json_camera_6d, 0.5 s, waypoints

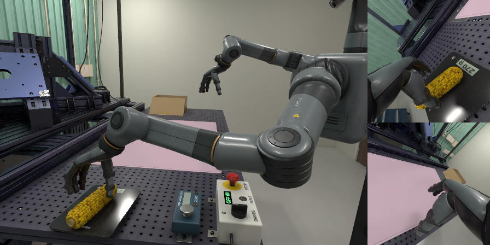R 132 -153 1124, -3 97 24, -62 -20 75, 96, tips 17 -13 122, 29 106 124, 6 107 125, -18 107 121. L -244 181 621, -7 99 11, 95 10 -28, 79, tips 17 2 124, 28 -94 125, 6 -94 125, -17 -94 121. Camera 410, 3 -97 -24
{"right": {"position": [0.132, -0.153, 1.124], "rotation": [-0.780, 0.128, -0.612, -0.625, -0.202, 0.754], "gripper": 0.096, "thumb": [0.017, -0.013, 0.122], "index": [0.029, 0.106, 0.124], "middle": [0.006, 0.107, 0.125], "ring": [-0.018, 0.107, 0.121]}, "left": {"position": [-0.244, 0.181, 0.621], "rotation": [0.288, -0.084, 0.954, 0.955, 0.103, -0.279], "gripper": 0.079, "thumb": [0.017, 0.002, 0.124], "index": [0.028, -0.094, 0.125], "middle": [0.006, -0.094, 0.125], "ring": [-0.017, -0.094, 0.121]}}

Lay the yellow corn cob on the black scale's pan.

{"right": {"position": [0.132, -0.153, 1.124], "rotation": [-0.780, 0.128, -0.612, -0.625, -0.202, 0.754], "gripper": 0.096, "thumb": [0.017, -0.013, 0.122], "index": [0.029, 0.106, 0.124], "middle": [0.006, 0.107, 0.125], "ring": [-0.018, 0.107, 0.121]}, "left": {"position": [-0.218, 0.103, 0.605], "rotation": [0.288, -0.083, 0.954, 0.955, 0.100, -0.280], "gripper": 0.079, "thumb": [0.017, 0.001, 0.124], "index": [0.028, -0.094, 0.125], "middle": [0.006, -0.094, 0.125], "ring": [-0.016, -0.094, 0.121]}}
